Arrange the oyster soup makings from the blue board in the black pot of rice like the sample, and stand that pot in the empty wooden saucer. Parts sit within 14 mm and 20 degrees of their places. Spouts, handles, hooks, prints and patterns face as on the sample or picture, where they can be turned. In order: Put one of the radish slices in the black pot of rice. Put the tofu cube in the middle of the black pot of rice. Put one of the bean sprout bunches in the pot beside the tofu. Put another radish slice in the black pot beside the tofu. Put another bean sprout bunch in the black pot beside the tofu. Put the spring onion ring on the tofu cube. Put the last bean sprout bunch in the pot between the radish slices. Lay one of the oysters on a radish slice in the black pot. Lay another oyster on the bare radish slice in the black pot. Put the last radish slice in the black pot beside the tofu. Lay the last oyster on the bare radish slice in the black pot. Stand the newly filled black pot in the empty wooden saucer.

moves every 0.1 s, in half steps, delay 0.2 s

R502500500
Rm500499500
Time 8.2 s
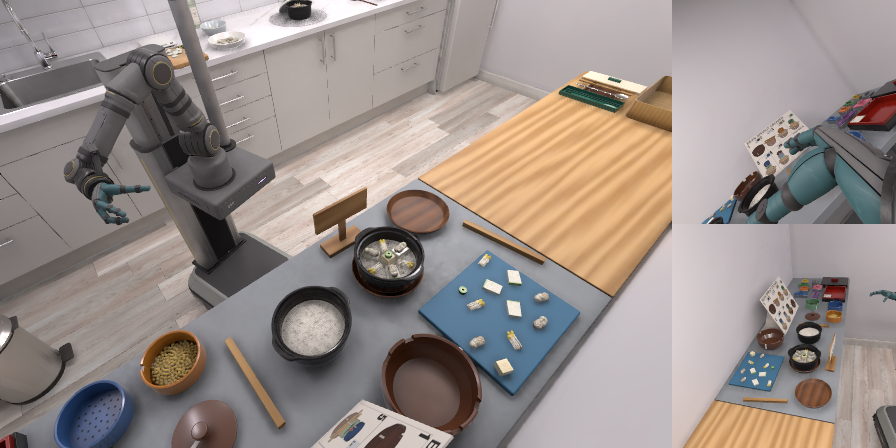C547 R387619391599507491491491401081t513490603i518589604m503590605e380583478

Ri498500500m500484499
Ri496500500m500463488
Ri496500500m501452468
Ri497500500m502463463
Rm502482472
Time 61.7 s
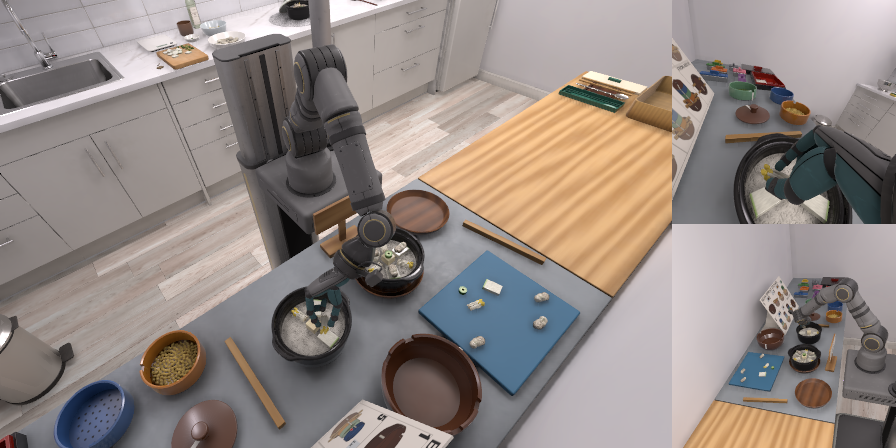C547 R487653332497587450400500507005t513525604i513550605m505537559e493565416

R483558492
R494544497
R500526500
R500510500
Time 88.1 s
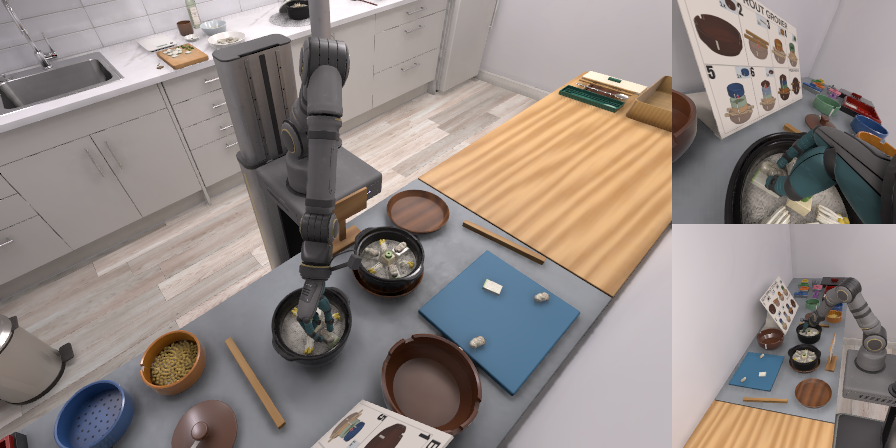C547 R489662333532590472435500424006t514527605i513555605m506537558e494563420

hold
hold
hold
R500500498t500502500i500498500
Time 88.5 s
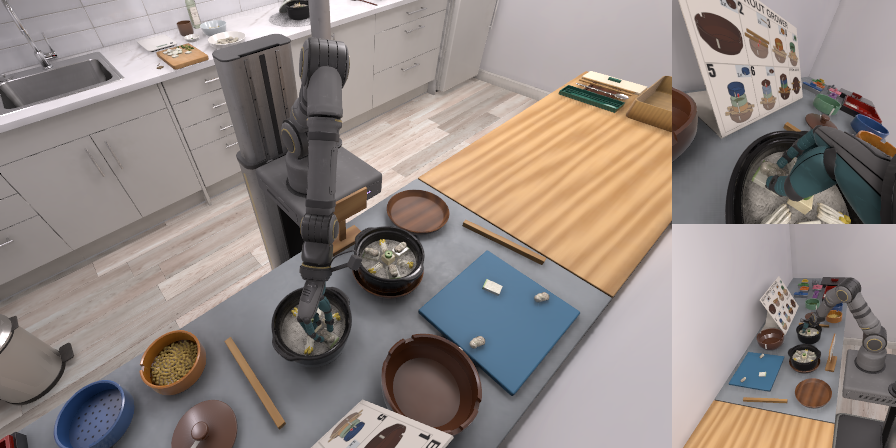C547 R489662333532590472435500424006t513527605i513555605m506537558e494563420

R500502498t501500500i500499500
R500500498t500499500i500501500
R500492500t500498500i500502500
R500474500t500498500i500503500
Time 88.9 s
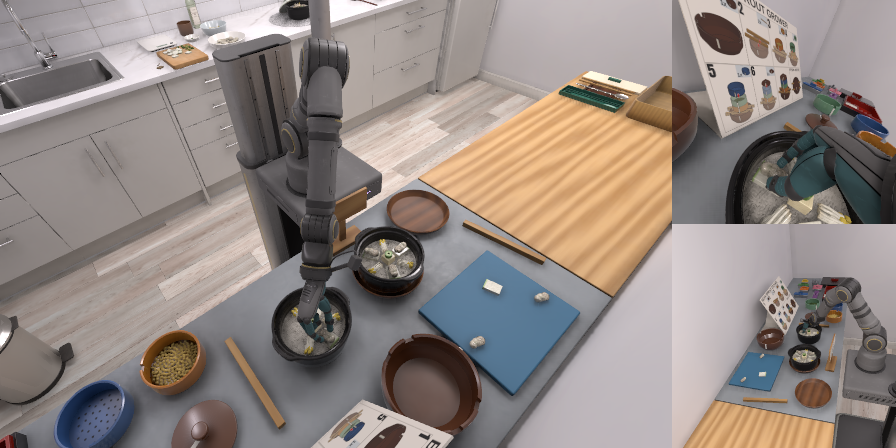C547 R489662333533590472435500424006t513527605i513555606m506537558e494563420

R506454501t500496500i500503500
R527436503500496502500t500493500i500504500m500500502
R556430509502488502500i500502500
R588448513502480502500m500500503
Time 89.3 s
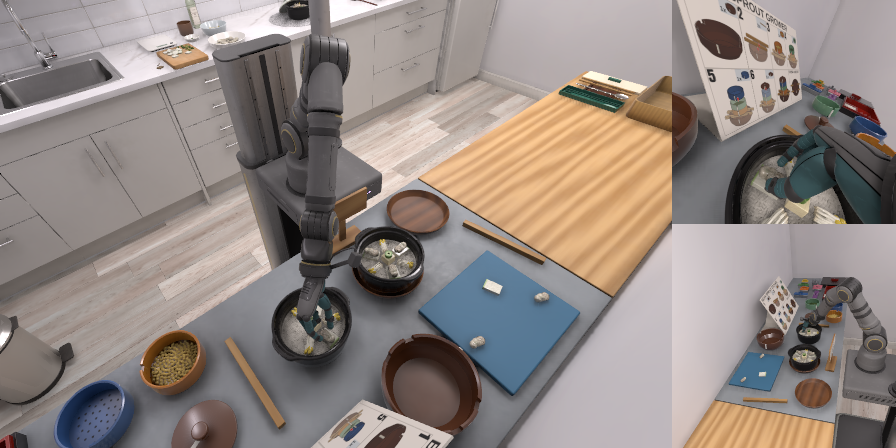C547 R489659333532590472435500424010t513524605i513558606m506537558e495562422

R609474518502474502500m500500503
R619500519500470502500
R624510521500468502500
R626514520500468502500
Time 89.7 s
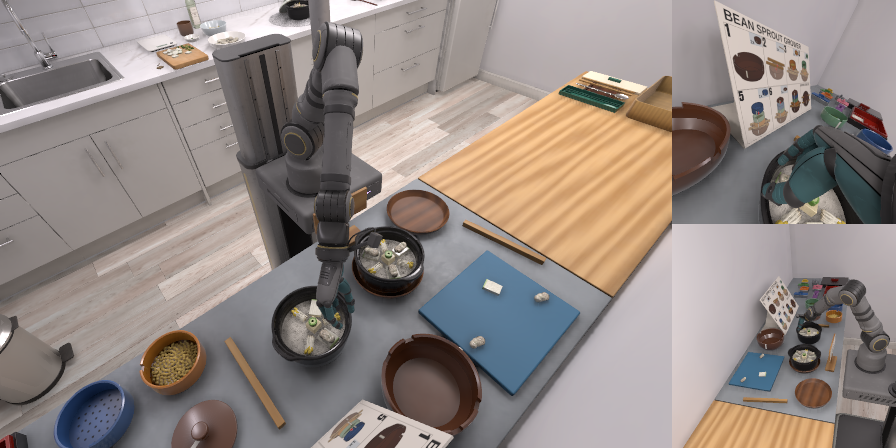C547 R502650335534591477443500418017t513519605i513560606m506537561e502561431

R626514520502468502500
R624516521502468502500
R624514521502468502500
R624514521500466502500
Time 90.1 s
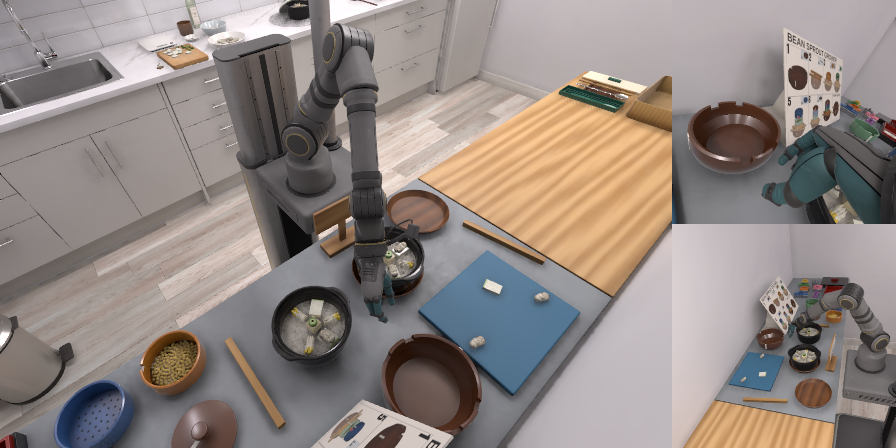C547 R524652339536592484460500408017t513519605i513560606m506537562e507562433

R624514521500466502500
R624514521500468502500
R624514521500468502500
R624514521500468502500
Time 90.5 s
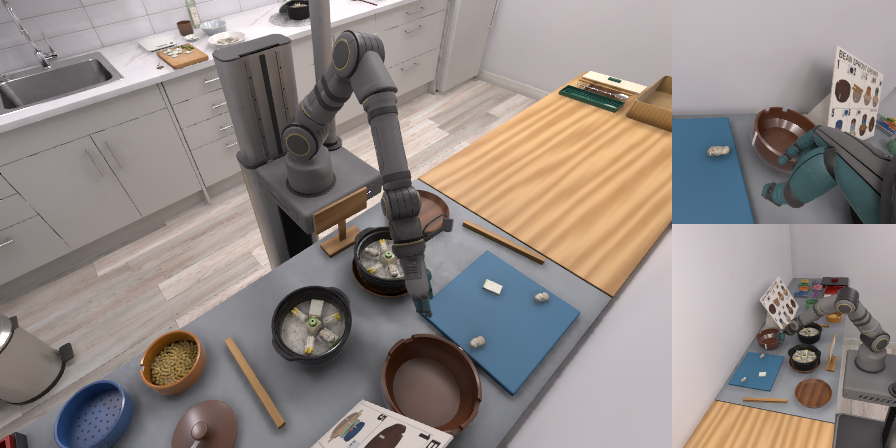C547 R545654343537592492479500402017t513519605i513560606m506537562e512565433

R624514521500468502500
R624514521500468502500
R624514521500468500500
R624514521500468500500
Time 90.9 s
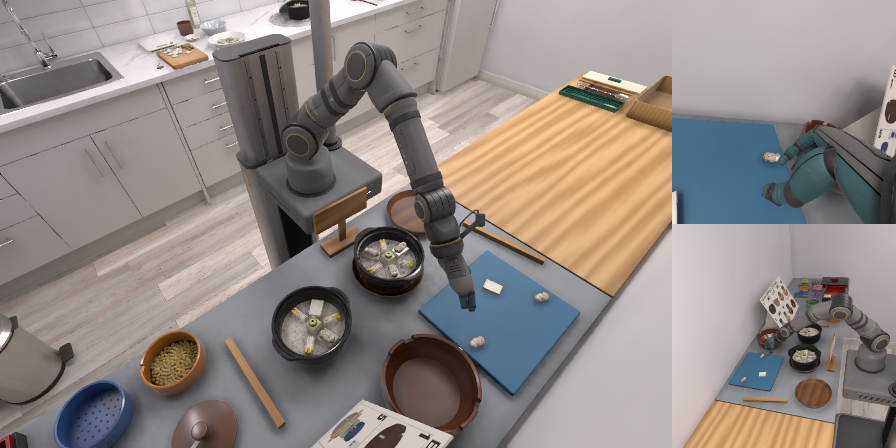C547 R564657346536593498495500400017t513519605i513560606m506537562e518571431

R624516521500468500500
R624516521500468502500
R621520519500472502500
R605526517500480500500
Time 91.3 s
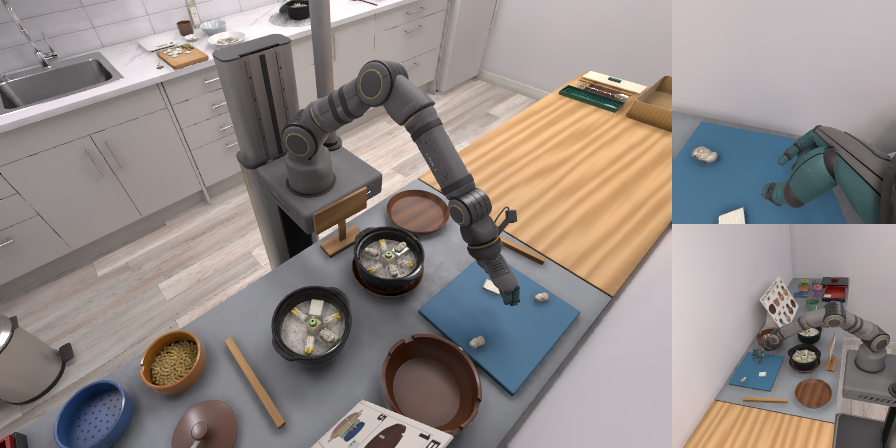C547 R589660350535594506517500401017t513519605i513560606m506537562e525579428

R583532516500488500500
R550524512
R523514505
hold
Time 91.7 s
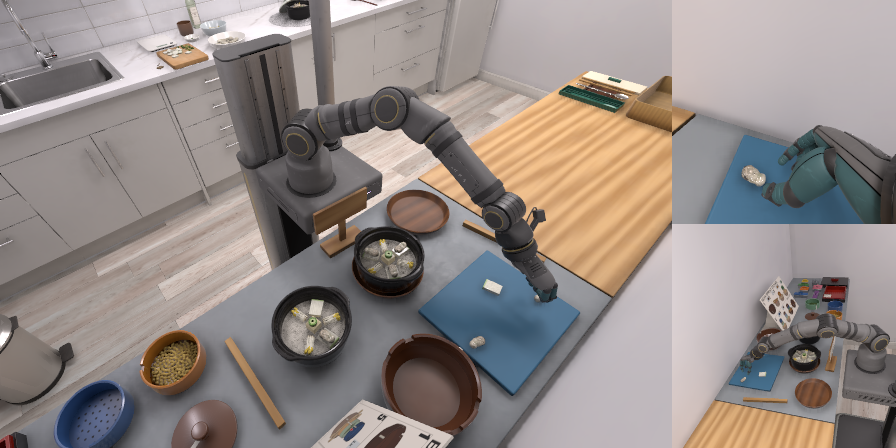C547 R606663353532594511530501405017t513519605i513560606m506537562e532591425

hold
R498498498
R498500498t500499500i500501500
R504512499t500498500i500502500
R508526501
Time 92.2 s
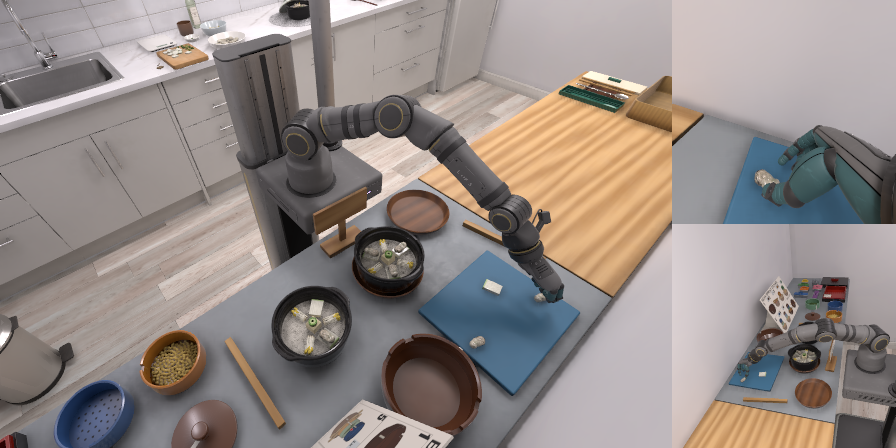C547 R611666355532594511531501405017t513519605i513560606m506537562e533595425

R510530503
R508526503
R504516501
hold
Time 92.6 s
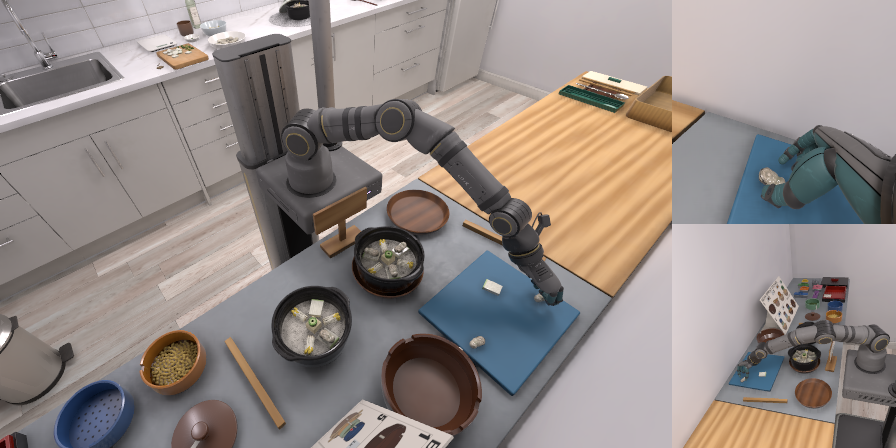C547 R612669355532594511531501405020t513517605i513562606m506537562e534597425

hold
hold
Rt500505500i500496500
Rt500507500i500494500
Rt500507500i500494500
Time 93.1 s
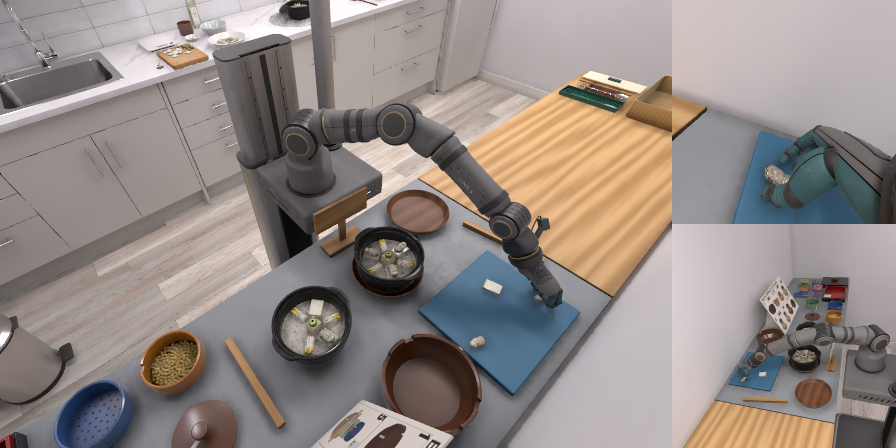C547 R613672355532594511531501405020t513517605i513562606m506537562e535599424

Rt500506500i500494500
Rt500505500i500494500
Rt500506500i500494500
Rt500503499i500497499
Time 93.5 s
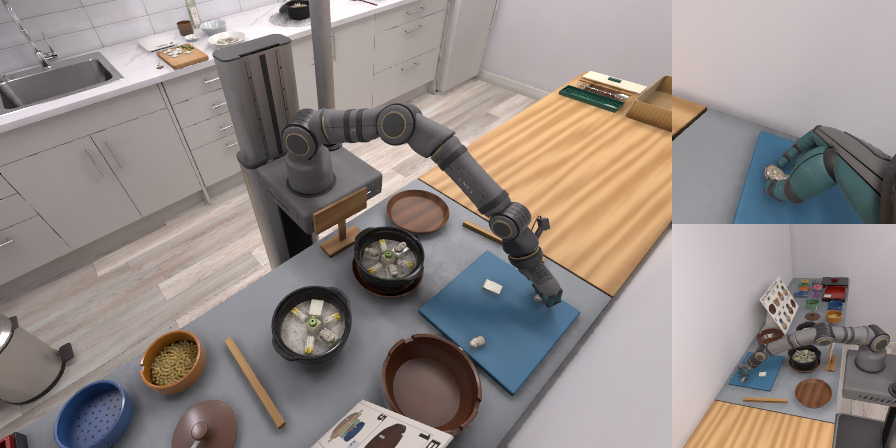C547 R613672355532594511531501405011t513523605i513557606m506537562e535599424

Rt500504498i500495498m500500499
R498496498m500500497
R498482498
R492464499500502498500i500497499m500500497
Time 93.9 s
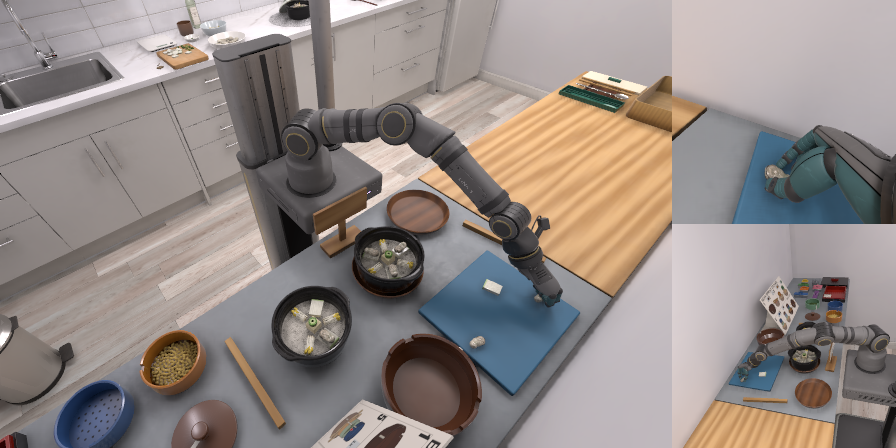C547 R613672355532594511531501405007t513525605i513553605m506537562e535599424

R470446500500508498500
R445440497500518500500
R421448498500528500500
R409462495500538500500
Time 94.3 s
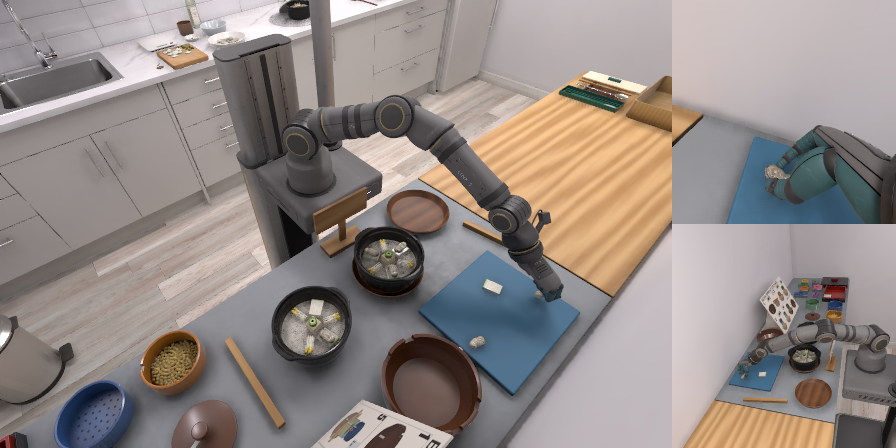C547 R612667355533594510530500404007t512525604i513553605m506537559e534595426

R403474496500542500500
R403482496500544502500
R403486496500544502500
R405486496500546502500
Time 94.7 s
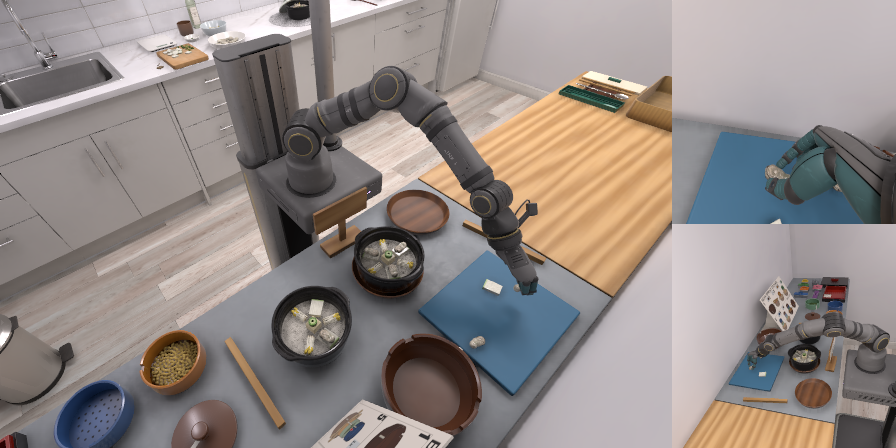C547 R595659354535594503507500400007t512525604i513554605m506537559e531584434

R404486494500546500500
R402486494500546500500
R402486494500544500500
R405486496500544502500
